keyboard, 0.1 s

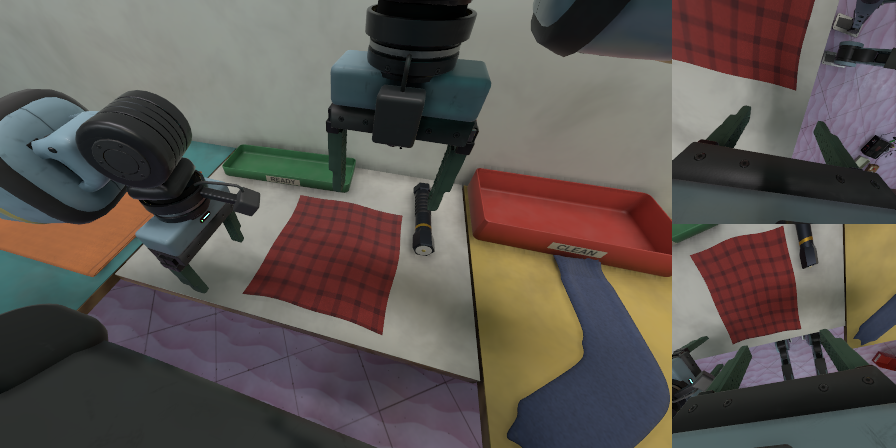R 55 179 210, 0 100 0, 96 0 -29, 96. L -188 334 217, 0 100 0, -30 0 -95, 89. Base. Head 17 49. Camera 412, 0 75 66, 100 0 0

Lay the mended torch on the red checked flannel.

R> d9 f11 w11 x33 L> d1 x40
